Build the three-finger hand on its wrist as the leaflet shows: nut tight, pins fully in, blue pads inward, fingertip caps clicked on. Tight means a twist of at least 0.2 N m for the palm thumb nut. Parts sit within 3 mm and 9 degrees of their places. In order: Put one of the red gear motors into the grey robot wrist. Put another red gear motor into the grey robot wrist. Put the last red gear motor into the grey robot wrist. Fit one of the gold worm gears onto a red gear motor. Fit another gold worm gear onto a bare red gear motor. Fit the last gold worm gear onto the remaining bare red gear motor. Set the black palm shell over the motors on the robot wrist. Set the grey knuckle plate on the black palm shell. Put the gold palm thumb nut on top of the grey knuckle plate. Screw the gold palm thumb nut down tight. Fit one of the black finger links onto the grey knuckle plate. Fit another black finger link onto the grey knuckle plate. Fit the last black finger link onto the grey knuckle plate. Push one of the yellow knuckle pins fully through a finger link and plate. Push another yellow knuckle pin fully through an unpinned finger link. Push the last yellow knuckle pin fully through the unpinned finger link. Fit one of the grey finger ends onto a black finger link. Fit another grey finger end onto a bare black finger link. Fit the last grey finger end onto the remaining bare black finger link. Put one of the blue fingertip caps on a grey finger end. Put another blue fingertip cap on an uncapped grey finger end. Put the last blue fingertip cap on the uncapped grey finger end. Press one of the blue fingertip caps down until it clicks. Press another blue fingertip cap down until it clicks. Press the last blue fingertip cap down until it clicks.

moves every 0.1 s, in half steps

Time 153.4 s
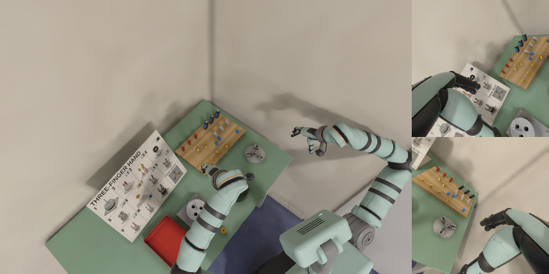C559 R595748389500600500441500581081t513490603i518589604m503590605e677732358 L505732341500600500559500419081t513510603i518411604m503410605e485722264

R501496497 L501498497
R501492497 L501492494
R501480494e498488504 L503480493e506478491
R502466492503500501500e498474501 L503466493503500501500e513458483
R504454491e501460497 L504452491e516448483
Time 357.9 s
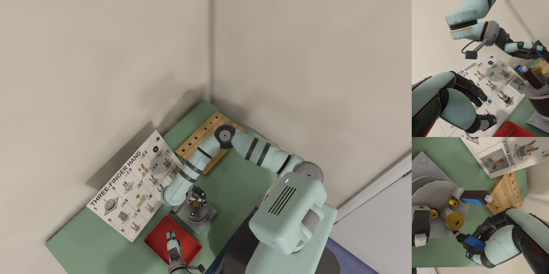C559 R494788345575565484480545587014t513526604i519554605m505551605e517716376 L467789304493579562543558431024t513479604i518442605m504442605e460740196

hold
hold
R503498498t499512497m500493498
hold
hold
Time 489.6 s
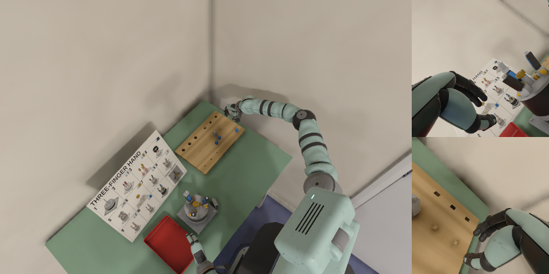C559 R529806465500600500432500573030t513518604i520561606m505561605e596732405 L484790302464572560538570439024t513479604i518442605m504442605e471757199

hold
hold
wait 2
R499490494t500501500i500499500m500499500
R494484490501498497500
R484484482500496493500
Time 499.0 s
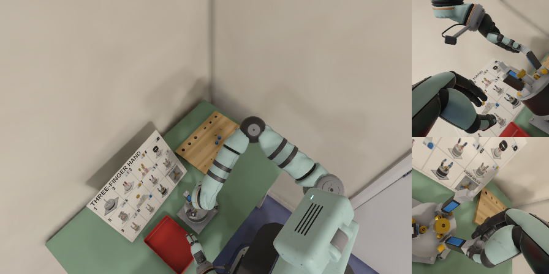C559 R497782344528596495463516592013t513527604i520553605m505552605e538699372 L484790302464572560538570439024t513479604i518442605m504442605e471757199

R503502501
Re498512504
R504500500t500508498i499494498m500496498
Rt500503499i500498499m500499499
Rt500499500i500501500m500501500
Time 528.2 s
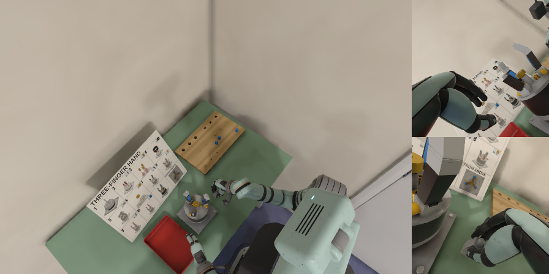C559 R509811359480597483440502580013t513527604i520553605m505553605e599802346 L484790302464572560538570439024t513479604i518442605m504442605e471757199

R504440488502472499500
R507438481502466499500
R507440474503464498500e475494520
R508442471503464498500
R509446469502462499500
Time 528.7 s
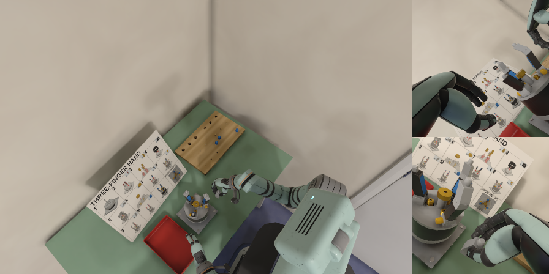C559 R511795352487597481417500556013t513528604i520553605m505553605e593801350 L484790302464572560538570439024t513479604i518442605m504442605e471757199

R507450462502462499500
R505450459502464499500
R502450454502464499500e460478541
R497450450502464499500e454468559
R482448445502470499500e435462550
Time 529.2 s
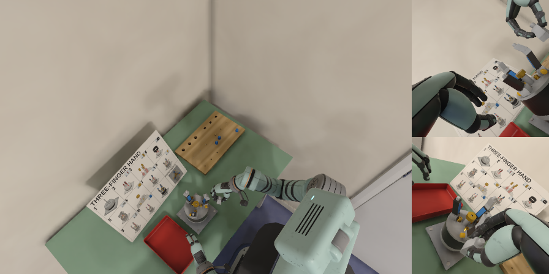C559 R511782340494598481403499525013t513528604i520553605m505553605e582796357 L484790302464572560538570439024t513479604i518442605m504442605e471757199

R463446441500478500500e420448552
R438454446499486498500
R419464456
R414478471
R421494483e451474490
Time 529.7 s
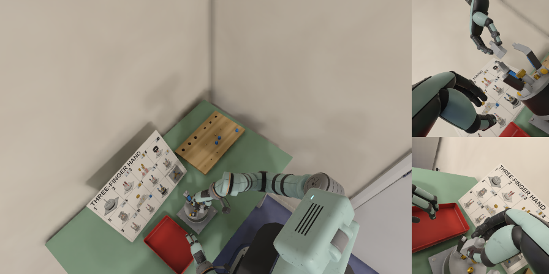C559 R491773329498598480401501516013t513528604i520553605m505553605e559784362 L483790302464572560538570439024t513479604i518442605m504442605e471757199

R443510491e477484498
R464518499
R485518502
R498516501
R503510501
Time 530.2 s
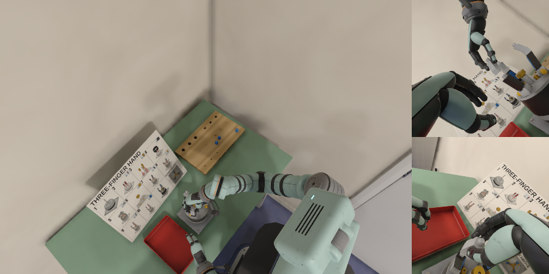C559 R484778328497598480401500517013t513528604i520553605m505553605e557783361 L484790302464572560538570439024t513479604i518442605m504442605e471757199

R503504501
hold
hold
hold
R503500501502504503500
R504502500503506505500t500511497m500493497
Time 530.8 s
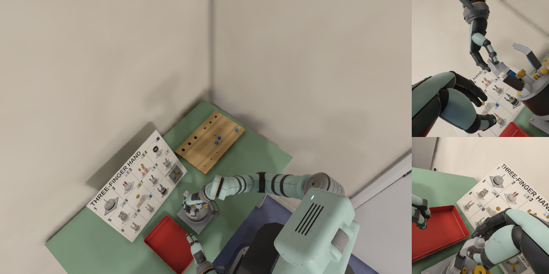C559 R484779328496598481402499518013t513528604i520553605m505553605e558784360 L484790302464572560538570439024t513479604i518442605m504442605e471757199

R504504500503504505500
R504504500502502503500
R503504501
R503502501
R503502501t501513496i499494498m500494497
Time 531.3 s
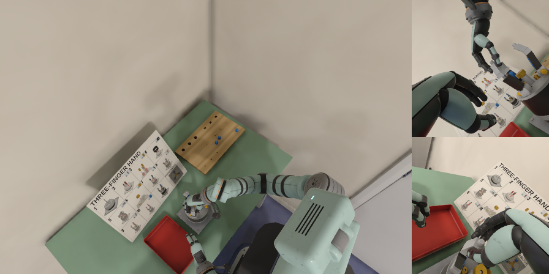C559 R484780328493598482402497520013t512527604i520552605m505553605e560785360 L484790302464572560538570439024t513479604i518442605m504442605e471757199

R503502501
hold
R502500499
hold
hold
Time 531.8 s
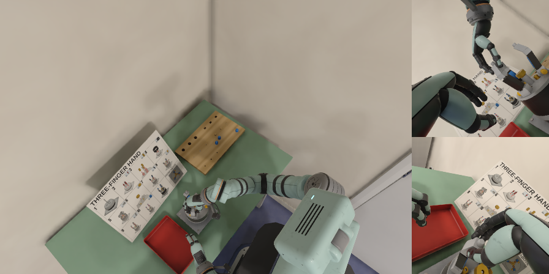C559 R484781328493598482402497520013t512527604i520552605m505552605e560786360 L484790302464572560538570439024t513479604i518442605m504442605e471757199

hold
R503498501
R503502501
hold
R503502501
hold
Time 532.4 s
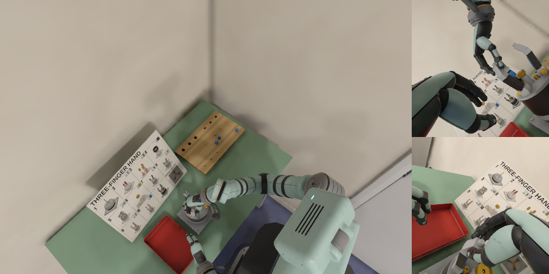C559 R484782328493598482402497520013t512527604i520552605m505552605e561786360 L484790302464572560538570439024t513479604i518442605m504442605e471757199

R504500500t501510497i500496499m500496499
Rt500503499i500499499m500499499
Rt500499500i500501500m500501500
Rt500498500
Rt500498500i500502500m500501500
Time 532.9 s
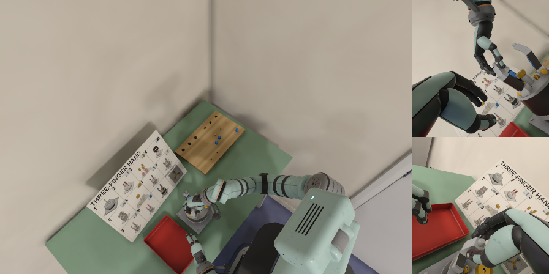C559 R484783328493598482402497520017t512524604i520554605m505554605e561786360 L484790302464572560538570439024t513479604i518442605m504442605e471757199

Rt500498500i500502500m500502500
Rt500496500i500504500m500504500
Rm500503500
hold
Ri500501500
Rt501499500i500501500
hold
Rm500501500
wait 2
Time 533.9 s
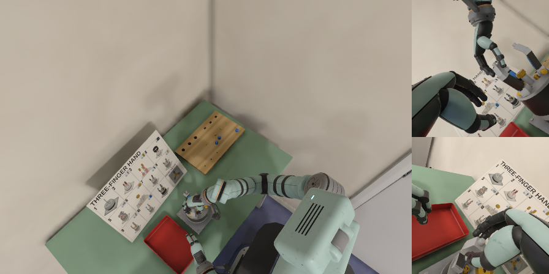C559 R484783328493598482402497520025t513520604i520558605m505558605e561786360 L484790302464572560538570439024t513479604i518442605m504442605e471757199

R503488501
R503478501
R503468501
R502460503e477476516
R505458516e484466538
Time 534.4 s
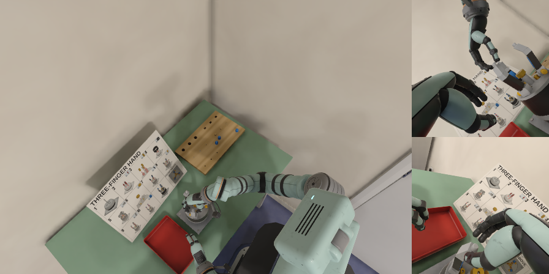C559 R484776328493598482402497520026t513520604i520558605m505559605e558783362 L484790302464572560538570439024t513479604i518442605m504442605e471757199

R511464533t500499500i500501500m500501500e496470543
R518478559502498499500e518486541
R525494581503494498500e539498540
R528506594504492500500
R529514600504492500500
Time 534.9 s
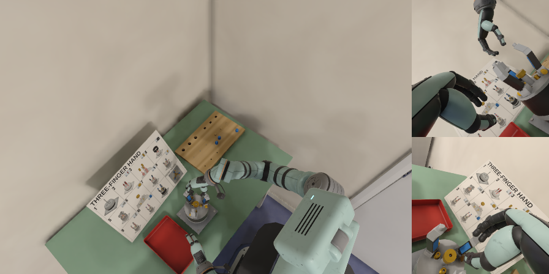C559 R489773346494599484401497516027t513519604i520559605m505559605e565779373 L484790302464572560538570439024t513479604i518442605m504442605e471757199

R530522601503492498500e557508528
R527526601506492499500e554510518
R526528599506492499500e550508516
R528528598506492499500e544504515
R528530598506492499500e538504512
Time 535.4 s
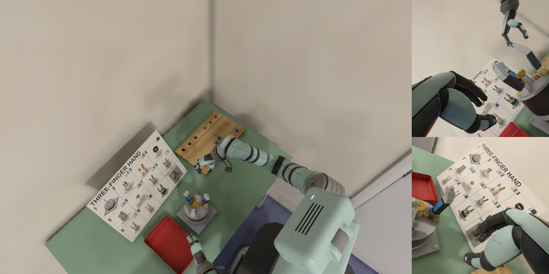C559 R497781375497599488400498508027t513519604i520559605m505560605e580781379 L484790302464572560538570439024t513479604i518442605m504442605e471757199

R528532598506492499500e531502509
R529534595509492499500e526500507
R527534596509490499500e521496508
R527536596506490499500e512494509
R528536594506492499500
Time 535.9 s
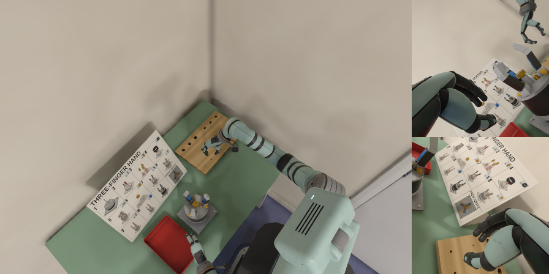C559 R504791402499600493400499498027t513519604i520559605m505560605e587781382 L484790302464572560538570439024t513479604i518442605m504442605e471757199

R526538592507492500500
R525540593507492500500
R525542593508492497500
R525542590508494497500
R522542581507496500500
